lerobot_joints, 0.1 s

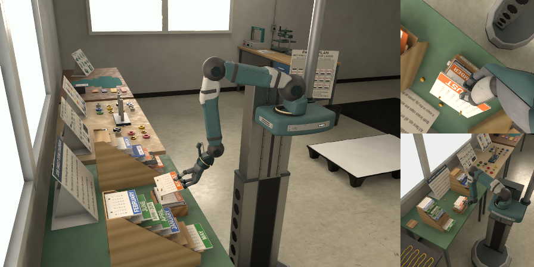R joints 104 71 119 -47 172, -66 -469 959, -15 -95 -26, -5 27 -96, 0, tips 15 40 124, 22 54 124, 4 55 124. Torso joints 918. Base. Camera 1222 -827 1750, -87 31 -38, 33 94 2
{"j1.pos": 103.8, "j2.pos": 70.7, "j3.pos": 118.5, "j4.pos": -47.5, "j5.pos": 171.8, "grip.pos": 0, "thumb_x.pos": 15.4, "thumb_y.pos": 40.0, "thumb_z.pos": 123.7, "index_x.pos": 22.0, "index_y.pos": 54.0, "index_z.pos": 124.3, "middle_x.pos": 4.5, "middle_y.pos": 54.6, "middle_z.pos": 124.3, "t1.pos": 917.8, "forward.pos": 0.0, "left.pos": 0.0, "turn_left.pos": 0.0}

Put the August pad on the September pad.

{"j1.pos": 103.8, "j2.pos": 70.8, "j3.pos": 118.4, "j4.pos": -47.2, "j5.pos": 171.8, "grip.pos": 0, "thumb_x.pos": 17.7, "thumb_y.pos": 54.5, "thumb_z.pos": 117.7, "index_x.pos": 20.9, "index_y.pos": 47.6, "index_z.pos": 121.5, "middle_x.pos": 4.5, "middle_y.pos": 50.5, "middle_z.pos": 122.6, "t1.pos": 917.8, "forward.pos": 0.0, "left.pos": 0.0, "turn_left.pos": 0.0}
